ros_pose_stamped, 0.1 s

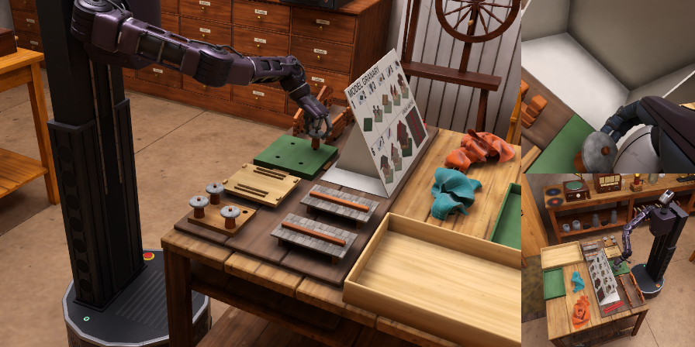R 565 149 92, 0 1 -100, 100 -9 0, 39, tips 13 13 105, 20 66 105, 5 65 105, -8 36 47, -18 35 43. Base. Camera 977 -1270 778, -33 81 -49, 92 39 3
pose: {position: {x: 0.5649, y: 0.1486, z: 0.0915}, orientation: {x: -0.737, y: -0.675, z: -0.004, w: 0.001}}
gripper: {position: 0.0394}
thumb: {thumb_x: 0.0127, thumb_y: 0.0134, thumb_z: 0.1045}
index: {index_x: 0.0197, index_y: 0.0657, index_z: 0.1053}
middle: {middle_x: 0.0046, middle_y: 0.0652, middle_z: 0.1052}
ring: {ring_x: -0.0081, ring_y: 0.0356, ring_z: 0.0470}
little: {little_x: -0.0184, little_y: 0.0349, little_z: 0.0426}
base: {forward: 0.0000, left: 0.0000, turn_left: 0.000}

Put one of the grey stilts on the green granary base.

pose: {position: {x: 0.5654, y: 0.1491, z: 0.0829}, orientation: {x: -0.737, y: -0.676, z: -0.004, w: 0.000}}
gripper: {position: 0.0242}
thumb: {thumb_x: 0.0137, thumb_y: 0.0313, thumb_z: 0.1015}
index: {index_x: 0.0190, index_y: 0.0566, index_z: 0.1036}
middle: {middle_x: 0.0054, middle_y: 0.0565, middle_z: 0.1033}
ring: {ring_x: -0.0081, ring_y: 0.0358, ring_z: 0.0468}
little: {little_x: -0.0179, little_y: 0.0341, little_z: 0.0433}
base: {forward: 0.0001, left: -0.0003, turn_left: 0.000}
